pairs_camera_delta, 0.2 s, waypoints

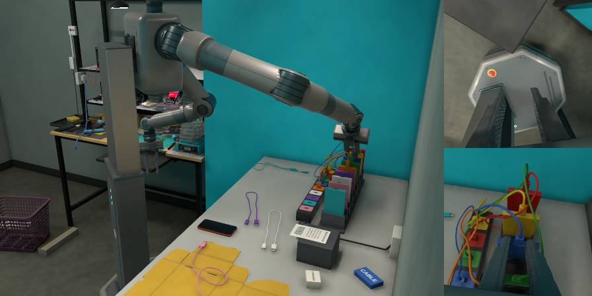R 536 22 1693, 27 54 80, 90 15 -41, 25. L -367 126 2173, 6 99 12, 97 -9 24, 40. Base. Camera 1605, 0 -94 -35

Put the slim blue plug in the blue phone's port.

R: position x=-4 y=-10 z=-14 grip=+1 | L: position x=+0 y=+0 z=+0
